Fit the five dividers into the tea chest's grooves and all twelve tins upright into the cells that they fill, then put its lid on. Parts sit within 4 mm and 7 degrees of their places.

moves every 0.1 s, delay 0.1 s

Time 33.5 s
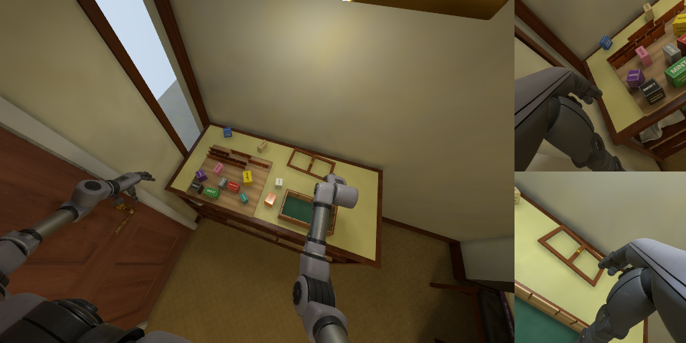C562 R582691327500600500534500594096t515488623i526605624m505606625r484606622l460602603e541646231 L370694329500600500466500406096t515512623i526395624m505394625r484394622l460398603e361603240

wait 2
Lr501511501l500502501
Lr504542494l505524507
Lr505563467l511553495
Lr504552447l512561467
Lr501524456l508540453
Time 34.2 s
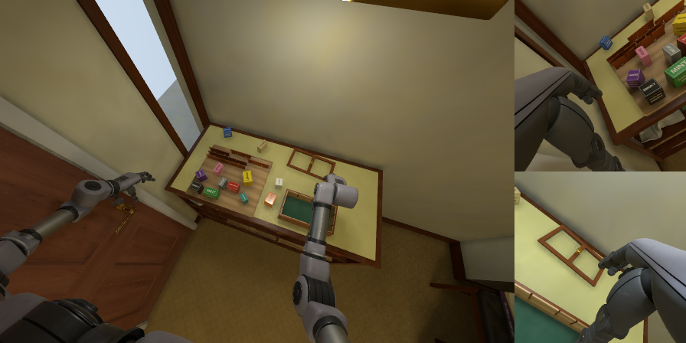C562 R582691327500600500534500594096t515488623i526605624m505606625r484606622l460602603e541646231 L370694329500600500466500406096t515512623i526395624m505394625r488436615l466423610e361603240

Lr500505478l502512465
Lr500501493l499499484
Lr500500495l500499494
L501500501l500500496
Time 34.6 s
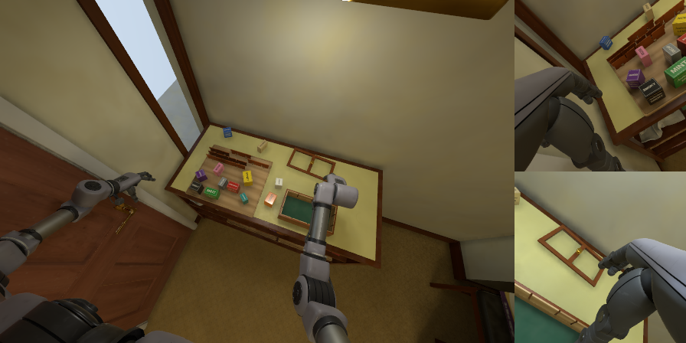C562 R582691327500600500534500594096t515488623i526605624m505606625r484606622l460602603e541646231 L370694329500600500466500406096t515512623i526395624m505394625r489461570l473463564e361603240

L504501503503500500500
L510502506507500499500
L517502509510499499500
L522502514514498500500
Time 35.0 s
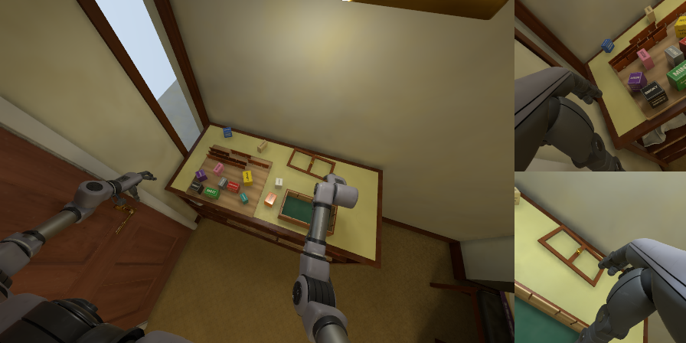C562 R582691327500600500534500594096t515488623i526605624m505606625r484606622l460602603e541646231 L372694330500600505466505406096t515512623i526395624m505394625r489460566l473463560e362605239

L526501517516496501500
L530501517517494501500
L533499517517492502500
L534499515515489503500
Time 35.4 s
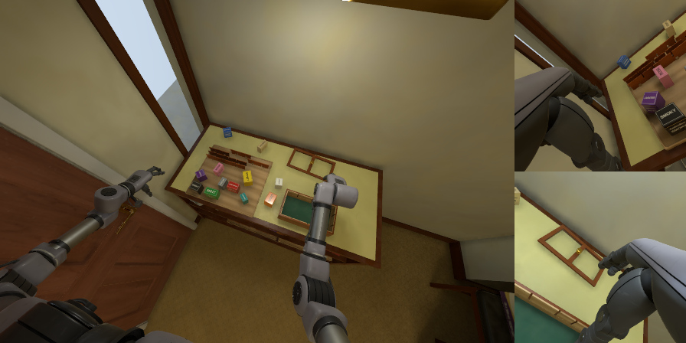C562 R582691327500600500534500594096t515488623i526605624m505606625r484606622l460602603e541646231 L384694339498596529473528408096t515512623i526395624m505394625r489460566l473463560e370621231

L537499513511486504500
L540500508505485504500
L545504500499487503500
L550504495494490502500
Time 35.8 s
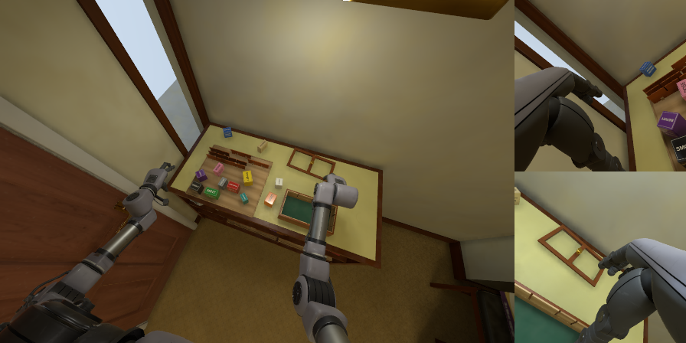C562 R582691327500600500534500594096t515488623i526605624m505606625r484606622l460602603e541646231 L398694343488591540487538409096t515512623i526395624m505394625r489460566l473463560e383636226

L557504490489494500500
L563501486486499498500
L567498483484504497500
L568494482484508496500
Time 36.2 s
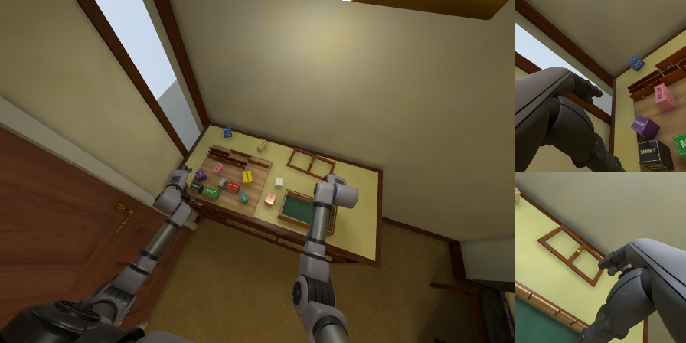C562 R582691327500600500534500594096t515488623i526605624m505606625r484606622l460602603e541646231 L425695338485596523495522403096t515512623i526395624m505394625r489460566l473463560e414654224

L564489483486512495500
L560486483488514494500
L551485485490514494500
L541485487493513495500
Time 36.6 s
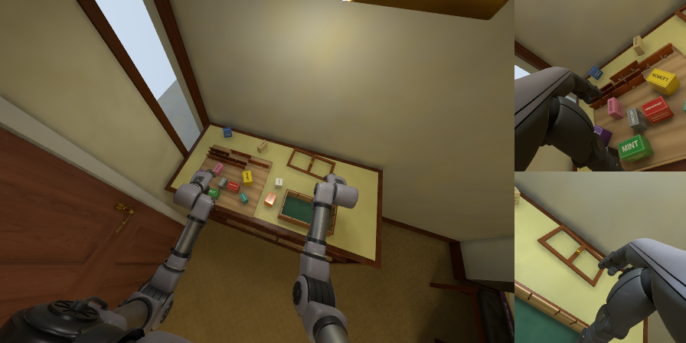C562 R581686331500600500534500594096t515488623i526605624m505606625r484606622l460602603e540642235 L449687334493600507482506402096t515512623i526395624m505394625r489460566l473463560e430653229

L528488491496510496500
L517493494497507498500
L507497498
hold
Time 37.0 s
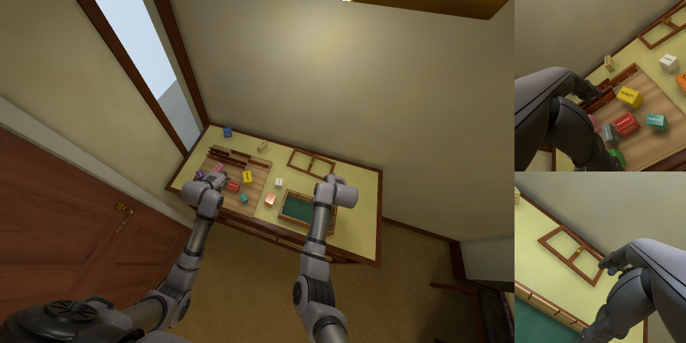C562 R581686331500600500534500594096t515488623i526605624m505606625r484606622l460602603e540642235 L463682329499600500466500406096t515512623i526395624m505394625r489460566l473463560e441654230

hold
L499501500
Lt500499500i500501500m500501500
R506500497500501499500 Lt500496501i500504501m500505500
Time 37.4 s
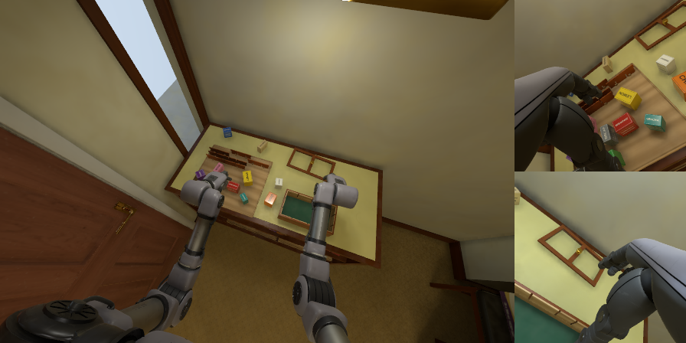C562 R582691327500600500534500594096t515488623i526605624m505606625r484606622l460602603e541646231 L464686326499600500466500406096t515512623i526395624m505394625r489460566l473463560e442658227

R513501493499501498500 Lt500493501i499507501m500508500
R521502483499502497500 Lt500490501i499509501m500510500
R526502472499503497500 Lt500489500i499510500m500511500
R525502457499503498500 Lt500489500i499510500m500511500
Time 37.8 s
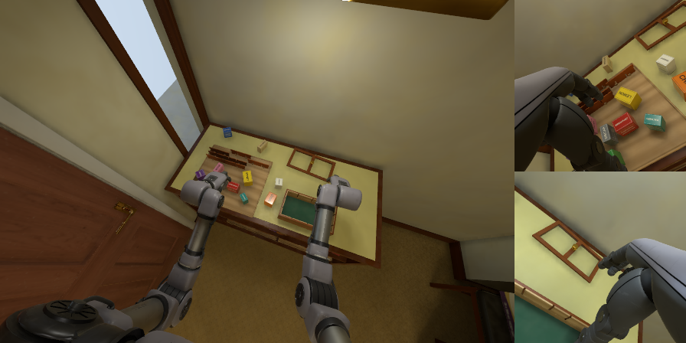C562 R588691322503600499536500593096t515488623i526605624m505606625r484606622l460602603e544649226 L464686326500600500466500406085t515503624i525404626m505403625r489460566l473463560e442658227

R521499445499503499500 Lt500489500i499510500m500511500
R510495438 Lt500489500i499511500m500511500
R500491436500501501500 Lt500489500i499511500m500511500
R492487437 Lt500489500i499510500m500511500
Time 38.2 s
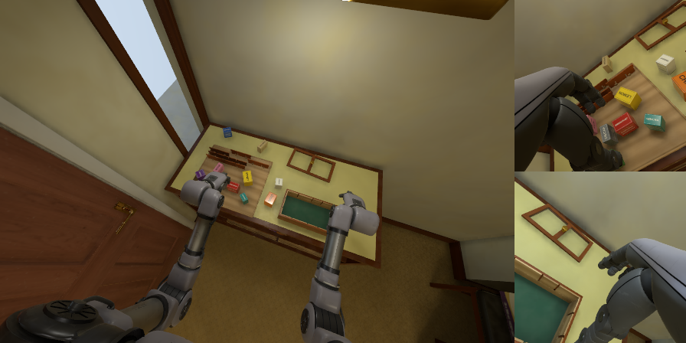C562 R595690302505600498539500592096t515488623i526605624m505606625r484606622l460602603e546655211 L464686326500600500466500406062t515492624i524415626m505415625r489460566l473463560e442658227

R487484440500499502500 Lt500490500i499510500m500511500
R483481443500498503500 Lt500490500i499511500m500511500
R482478444500497503500 Lt500491500i499511500m500511500
R483479453500497502500 Lt500491500i499509500m500510500
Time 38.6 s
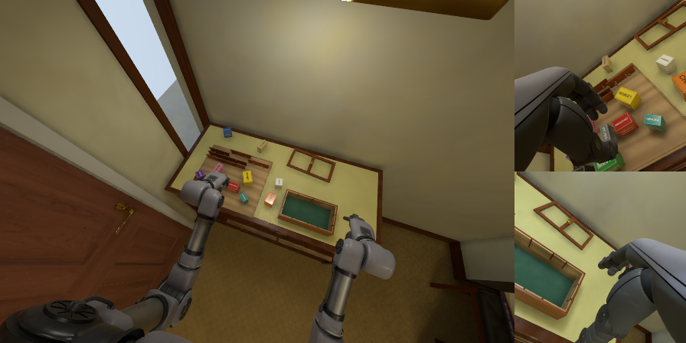C562 R589682273502600500538499593096t515488623i526605624m505606625r484606622l460602603e541658181 L464686326500600500466500406033t515478624i523430626m505430625r489460566l473463560e442658227

R485482463500497502500 Lt500491500i499506500m500505500
R489487475 Lt500497500i500504500m500504500
R493490483499499501500 Lt500496500
R496495491499499501500 Lt500497499i500504499m500503499r500500499
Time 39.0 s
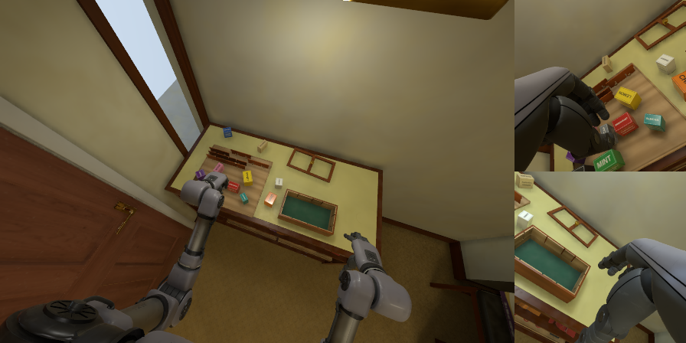C562 R584675259501600501534499594096t515488623i526605624m505606625r484606622l460602603e539656171 L464686326500600500466500406017t515469624i522437626m505438625r489460566l473463560e442658227

R499499497 Lt499500500i500501500m500501500
Lt500499500
Li500499500m500499500
hold
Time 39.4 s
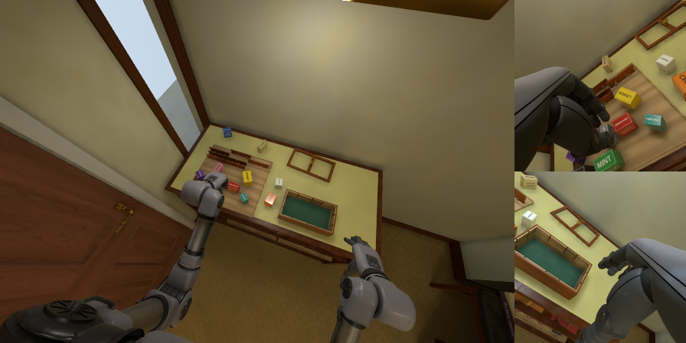C562 R583674257500600500534500594096t515488623i526605624m505606625r484606622l460602603e539656169 L464686326499600500466500406013t515468624i522439626m505440625r489460566l473463560e442658227

R500503500 L500503500r500500501
R500509500e499509500 L500509500e498509500
R500516500e500518501 L500516500e498518500
R500522500e499522500 L500522500e499522500
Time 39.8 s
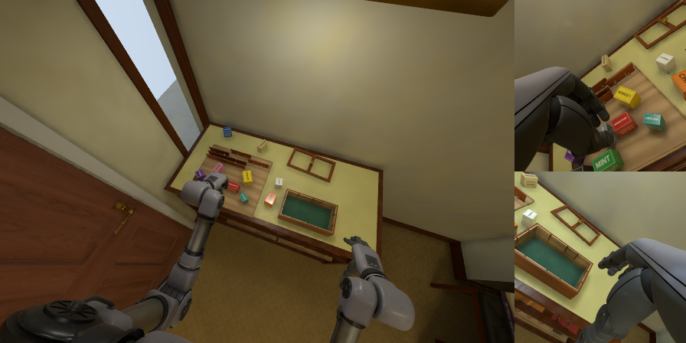C562 R585673257500600500533500595096t515488623i526605624m505606625r484606622l460602603e542654169 L466686325500600500467500406013t515467624i522439625m505439625r489460566l473463560e445656225

R500525500e499520498 L500525500e499521499
R500525500e499520498 L500525500e498520499
R500522500e499521499 L500522500e499521499
R500519500e500520500 L500519500e499520500
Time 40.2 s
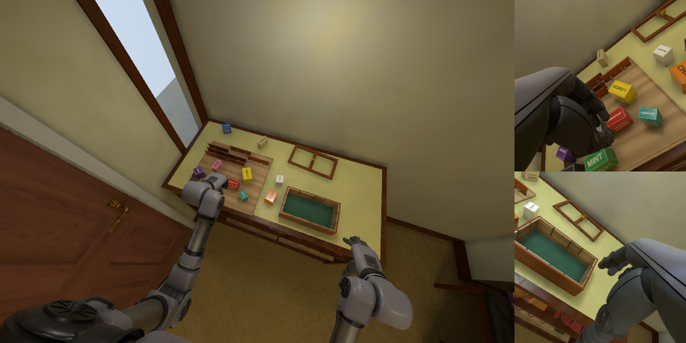C561 R577671258500600500534500594096t515488623i526605624m505606625r484606622l460602603e533651169 L459683327500600500466500406013t515467624i522439625m505439625r489460566l473463560e436653227

R500519500e500520501 L500519500e499520500
R500520500e500520500 L500520500e499520500
R500519500e500520500 L500519500e499520500
R500520500e500521500 L500520500e499521500
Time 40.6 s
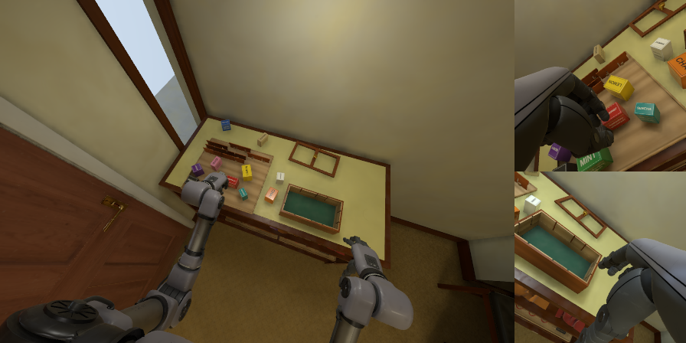C562 R581672257500600500534500594096t515488623i526605624m505606625r484606622l460602603e537651169 L462685326500600500466500406013t515467624i522439625m505439625r489460566l473463560e440654226

R500519500e500521501 L500519500e499521500
R500514500e500521503 L500514500e500520501
R500507500e500514503 Le500513501
hold
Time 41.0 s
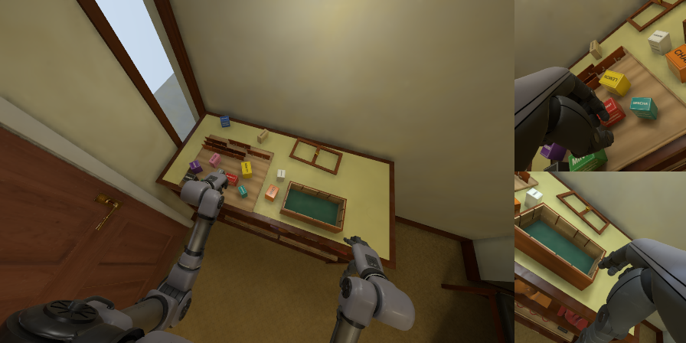C562 R578670254500600500534500594096t515488623i526605624m505606625r484606622l460602603e534651167 L460682324500600500466500406013t515467624i522439625m505439625r489460566l473463560e437653224

hold
hold
R500501500
hold
B501500494
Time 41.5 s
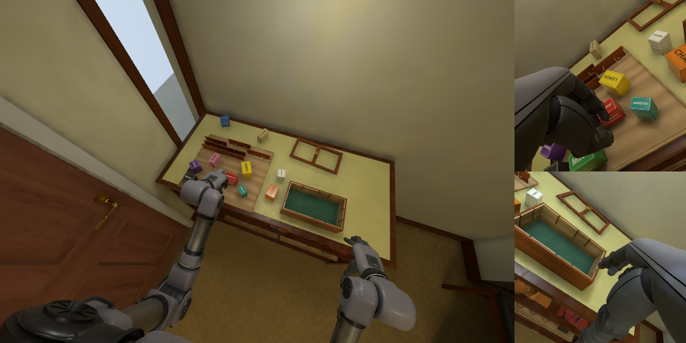C562 R584671257500600500534500594096t515488623i526605624m505606625r484606622l460602603e540654169 L466684326500600500466500406013t515467624i522439625m505439625r489460566l473463560e443656227

B505501482
B509502467
B512503455
B515503443
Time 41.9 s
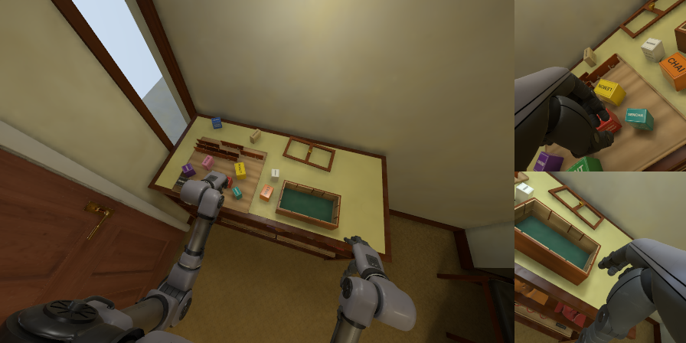C562 R584668251500600500537500593096t515488623i526605624m505606625r484606622l460602603e537650165 L468680325499600500463500407013t515467624i522439625m505439625r489460566l473463560e442652226

L500501500500500499500 B517504434
B519504428
L500500500 B520504427
B520504428
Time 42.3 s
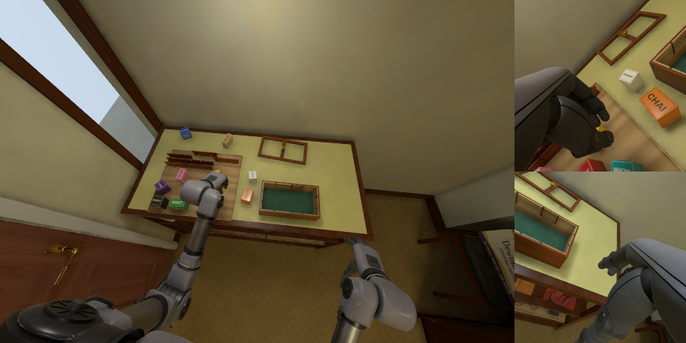C562 R580671254500600500537500593096t515488623i526605624m505606625r484606622l460602603e534654168 L464684328500600500463500407013t515467624i522439625m505439625r489460566l473463560e436656227

B518503433
B515503439
B512503450
B510502462
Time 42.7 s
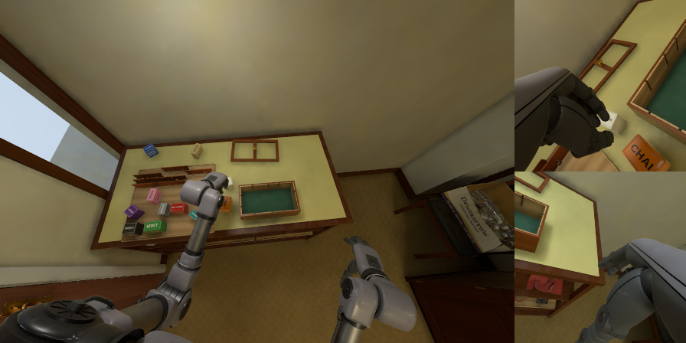C562 R580670253500600500537500593096t515488623i526605624m505606625r484606622l460602603e533652167 L464683326500600500463500407013t515467624i522439625m505439625r489460566l473463560e438655228

B506501477
hold
hold
hold
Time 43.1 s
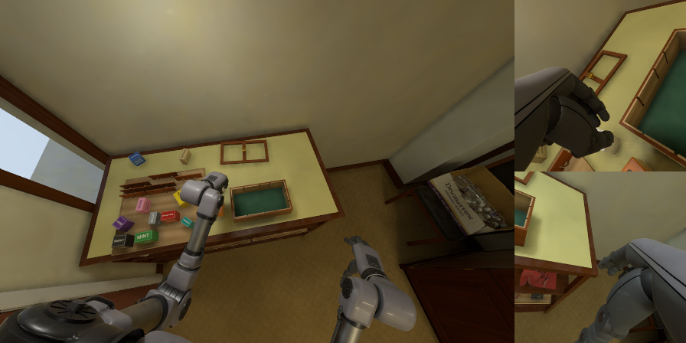C562 R578670259500600500533500594096t515488623i526605624m505606625r484606622l460602603e534652171 L459682327500600500467500406013t515467624i522439625m505439625r489460566l473463560e437654229

hold
hold
L498500500
L489501502500498500500
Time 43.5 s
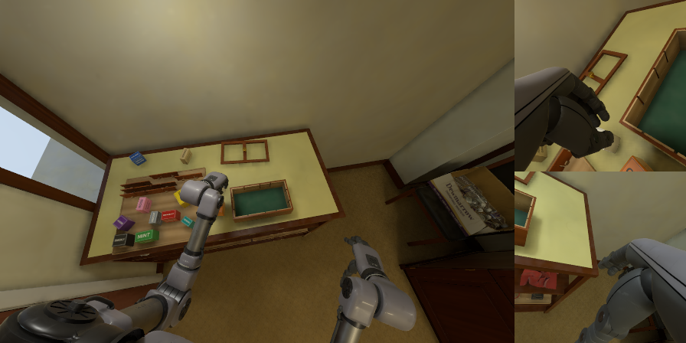C562 R578670259500600500534500594096t515488623i526605624m505606625r484606622l460602603e534652171 L459682328500600500466500406013t515467624i522439625m505439625r489460566l473463560e436654229

L478503505500497500500
L463504508500495500500
L452506509500493500500
L442508511500492500500
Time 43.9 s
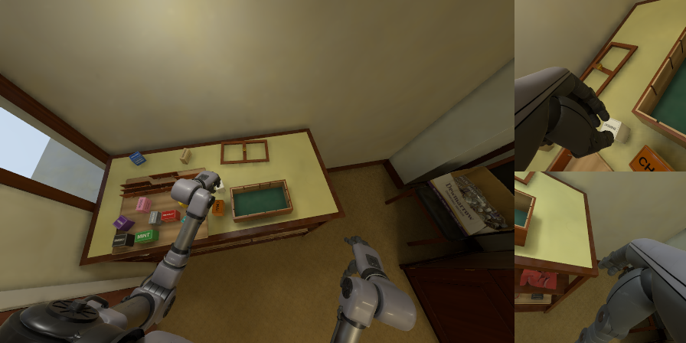C562 R578670259500600500533500594096t515488623i526605624m505606625r484606622l460602603e534652171 L445684331500600500473500404013t515467624i522439625m505439625r489460566l473463560e418652231

L438509512500491500500
L435509514500491500500
L437509513500491500500
L436511513501491500500
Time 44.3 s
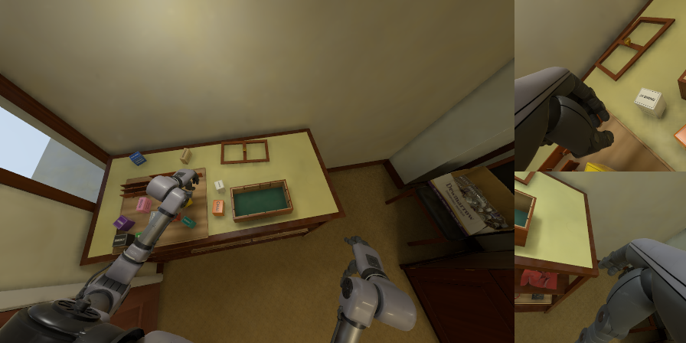C562 R578670259500600500533500594096t515488623i526605624m505606625r484606622l460602603e534652171 L421687335500600499485499401013t515467624i522439625m505439625r489460566l473463560e395643233

L436512513501491500500
L436513513500491500500
L438514513500491500500
L438516512500491500500
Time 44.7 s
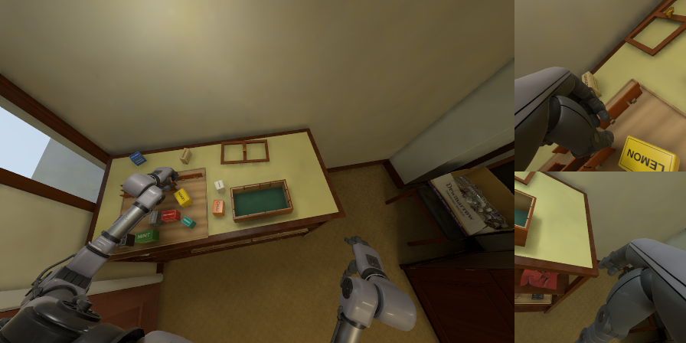C562 R578670259500600500533500594096t515488623i526605624m505606625r484606622l460602603e534652171 L393693341501600499498499400013t515467624i522439625m505439625r489460566l473463560e376629237

L438518512501491501500
L439519513501491501500
L442521512500491501500
L455522509500493501500
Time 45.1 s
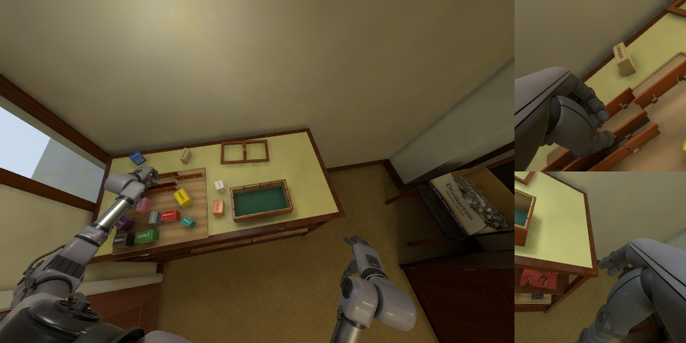C562 R578670259500600500534500594096t515488623i526605624m505606625r484606622l460602603e534652171 L363701347501600500513500401013t515467624i522439625m505439625r489460566l473463560e375625247

L470524506500496501500
L484523503500498501500
L494519502
L500511500
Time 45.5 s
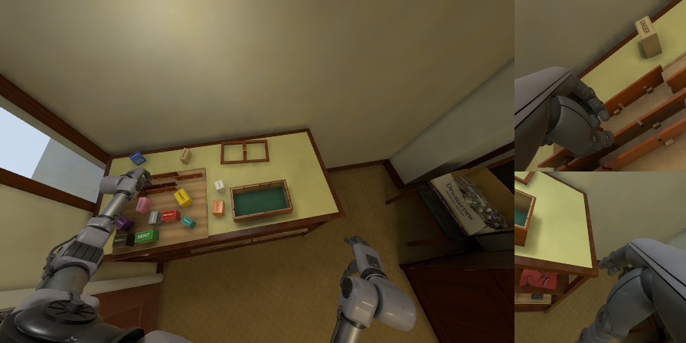C562 R578670259500600500534500594096t515488623i526605624m505606625r484606622l460602603e534652171 L354709349501600500517500402013t515467624i522439625m505439625r489460566l473463560e380628253

L502504500
hold
hold
L501504500500499500500
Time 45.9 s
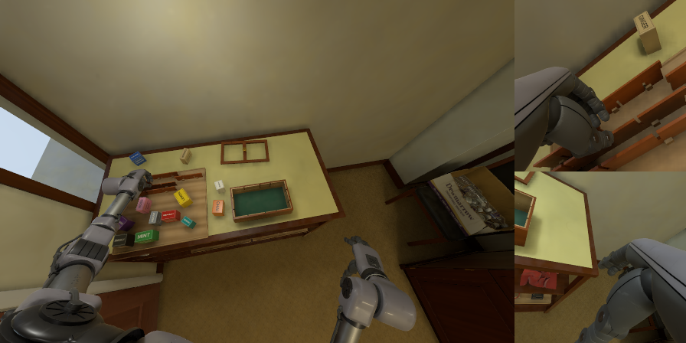C562 R578670259500600500534500594096t515488623i526605624m505606625r484606622l460602603e534652171 L354711349501600500517500401013t515467624i522439625m505439625r489460566l473463560e382629255

L501509500
L502513500
L501515500t500498500i500502500m500501500
L500513500t500495500i500505500m500504500
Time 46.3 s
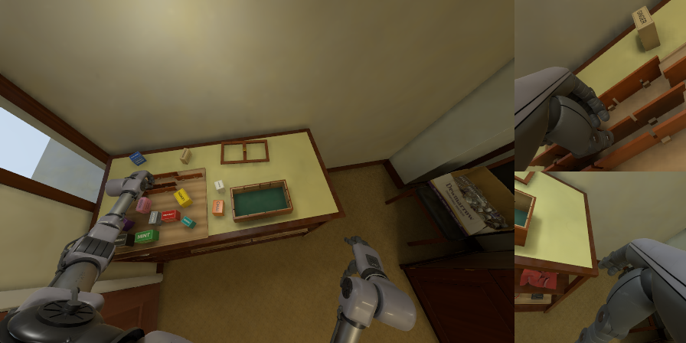C562 R578670259500600500534500594096t515488623i526605624m505606625r484606622l460602603e534652171 L355716349501600500518500402013t515467624i522439625m505439625r489460566l473463560e386631258

L500510500
L500507500t500495500i499505500m500504500
L500504500t500496500i499505500m500505500
Lt500496500i499505500
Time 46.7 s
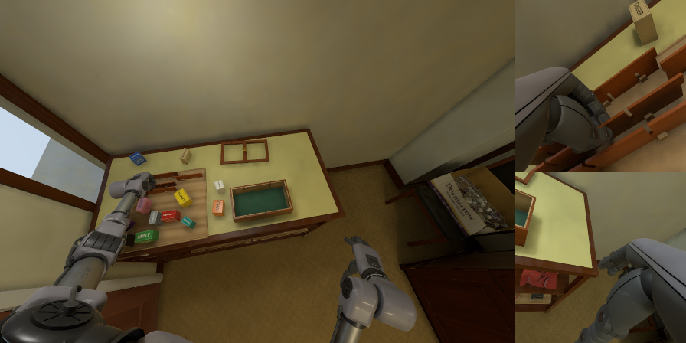C562 R578670259500600500534500594096t515488623i526605624m505606625r484606622l460602603e534652171 L355719349501600500518500402002t515462625i521445626m505444625r489460566l473463560e389632260

Lt500501500i500501500m500505500
Lt501492497i500505498m500503498r500500499
Lt503476489i499512494m500509494r500500497l500500498
Lt505462480i498519491m500515490
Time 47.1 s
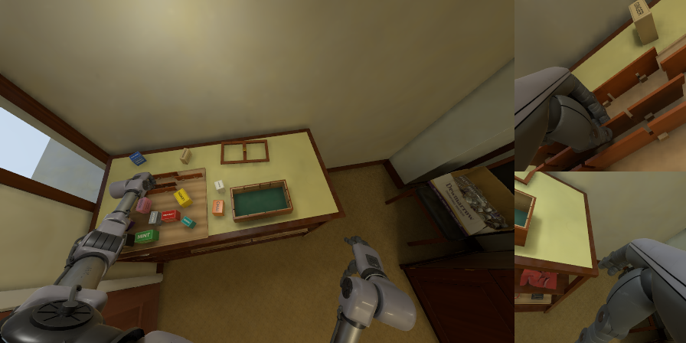C562 R578670259500600500534500594096t515488623i526605624m505606625r484606622l460602603e534652171 L355719349501600500518500402000t515461624i521447625m505446625r489460565l473463559e389632260

L500500500t506460477i498521489m500517489r500500497l500500497
L500498500t506462478r500500497
L499489500r500500497l500500498
L499478500r500500497l500500498
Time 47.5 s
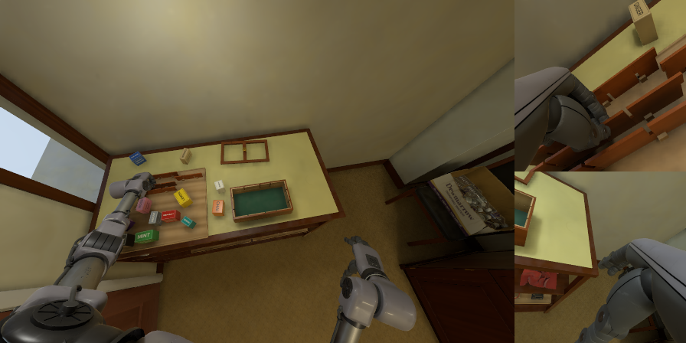C562 R578670259500600500534500594096t515488623i526605624m505606625r484606622l460602603e534652171 L355718349501600500518500402000t514459624i521447625m505446624r489460561l473463556e387631259

L501465499500499500500r500500497l500500498
L508455500500498500500
L524456499500496500500i498522489r500499497l500499498
L542461499501494500500
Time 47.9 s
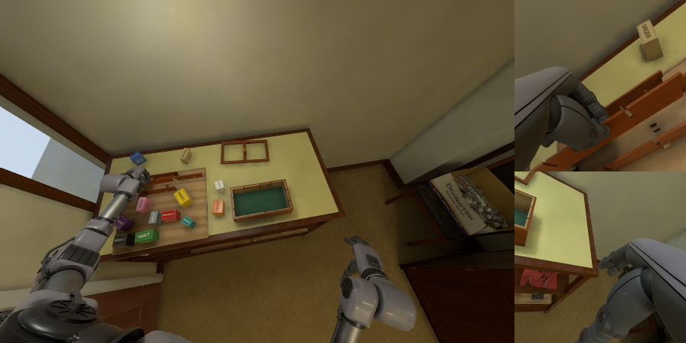C562 R578670259500600500533500594096t515488623i526605624m505606625r484606622l460602603e534652171 L357703349500600500520500402000t514459624i521447625m505446624r489460559l473463554e378627251

L555476498501492500500
L562487498501491499500r500499499l500499498
L565494499501491499500
L565496499502491500500
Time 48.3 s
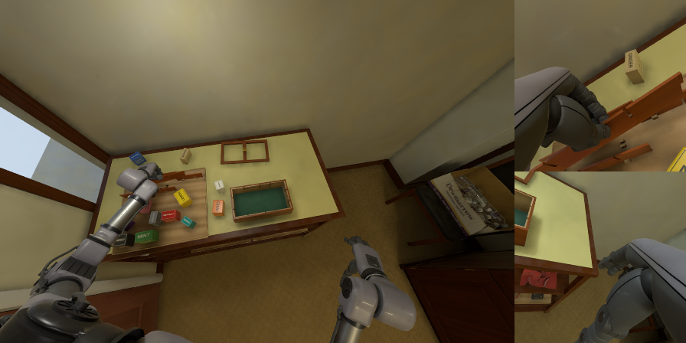C562 R578670259500600500534500594096t515488623i526605624m505606625r484606622l460602603e534652171 L384693348500600502534502406000t514459624i521447625m505446624r488458556l473461552e382633243

L565498499501490500500r500499499l500499499
L565500498501490500500
L565502499501490500500
L565504498501491501500
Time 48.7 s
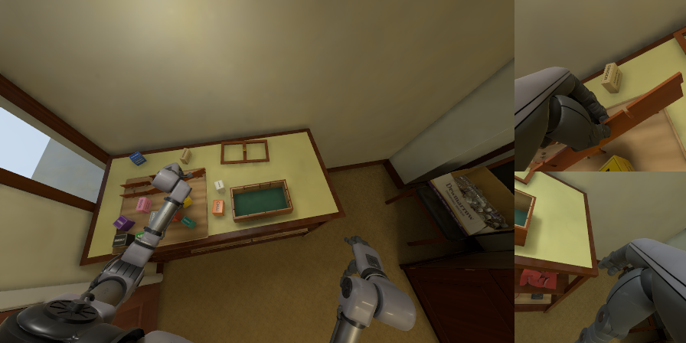C562 R578670259500600500534500594096t515488623i526605624m505606625r484606622l460602603e534652171 L412693347499600504547504412000t514459624i521447625m505446624r488457556l472460551e409648243

L563505499501491501500
L560506499501491501500
L551506499501492500500
L542505499500494500500
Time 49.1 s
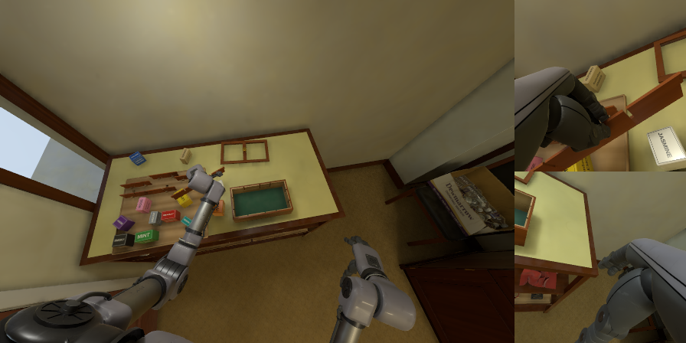C562 R578670259500600500534500594096t515488623i526605624m505606625r484606622l460602603e534652171 L435694347497600506557506418000t514459624i521447625m505446624r488457555l472460551e432652243

L528505499500496500500
L518505500
L508504499500499500500
hold
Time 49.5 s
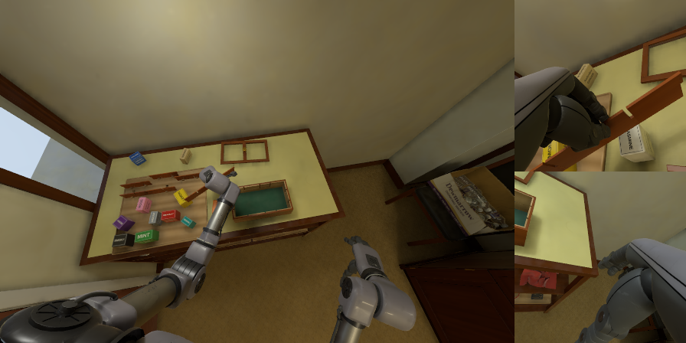C562 R578670259500600500534500594096t515488623i526605624m505606625r484606622l460602603e534652171 L446697347497600506562506421000t514459624i521447625m505446624r488457555l472460551e446652244

Lt508463479
hold
hold
hold
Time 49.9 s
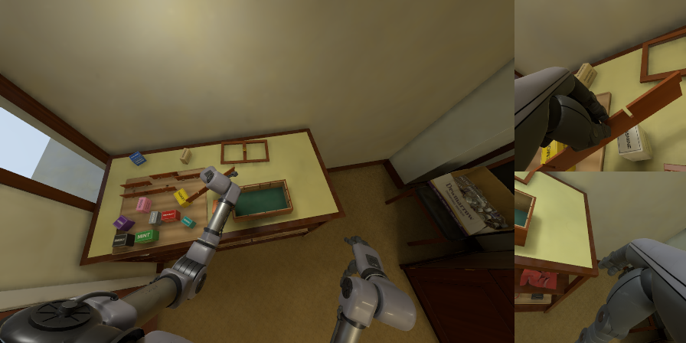C562 R578670259500600500534500594096t515488623i526605624m505606625r484606622l460602603e534652171 L446697346497600506562506422000t515459624i521446625m505447624r488457555l472460551e446652244

L499500500
hold
hold
hold
B498498496
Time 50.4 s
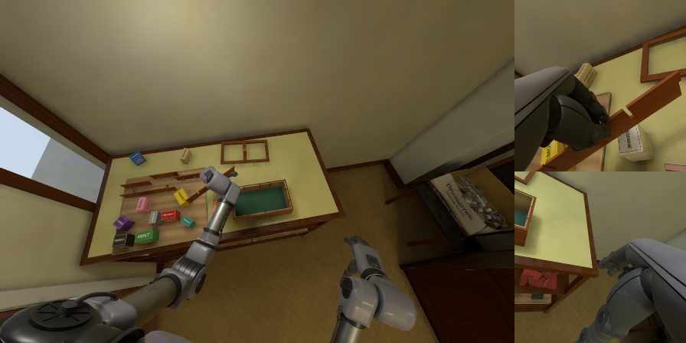C562 R578670259500600500534500594096t515488623i526605624m505606625r484606622l460602603e534652171 L446697346497600506562506422000t515459624i521446625m505447624r488457555l472460551e446652244

B493494485
B487489468
B480484452
L501501499 B475480441
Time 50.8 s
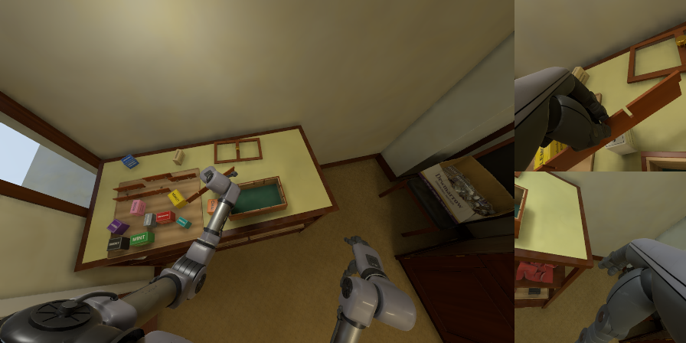C563 R581672249500600500536500593096t515488623i526605624m505606625r484606622l460602603e535654165 L451699340497600506560506420000t515459624i521446625m505447624r488457555l472460551e448654238

B471478434
B471477431
B473478435
B475480441
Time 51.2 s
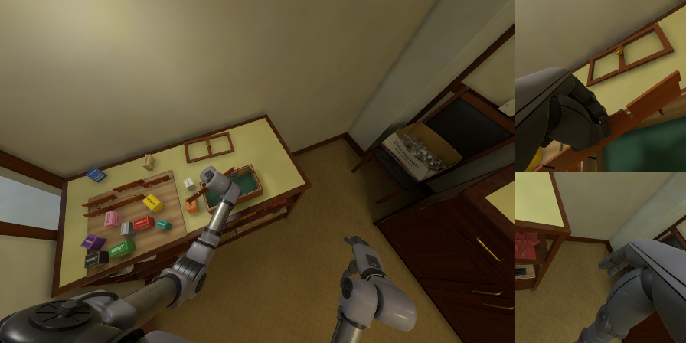C562 R588669248500600500538500592096t515488623i526605624m505606625r484606622l460602603e540651163 L460696342497600506558506419000t515459624i521446625m505447624r488457555l472460551e455651240

B481485454
B487490469
B494495485
hold
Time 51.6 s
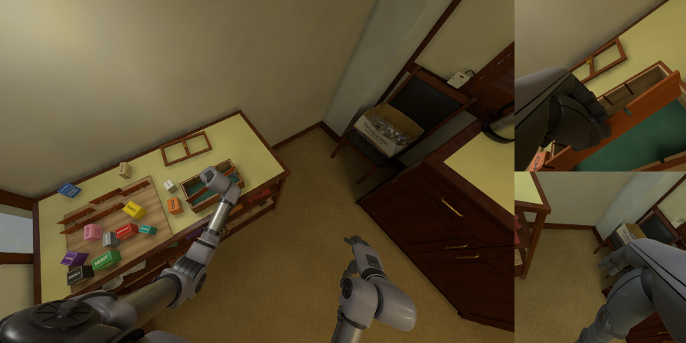C562 R581669255500600500535500594096t515488623i526605624m505606625r484606622l460602603e536651168 L450697344497600506561506421000t515459624i521446625m505447624r488457555l472460551e449651243

hold
hold
hold
hold
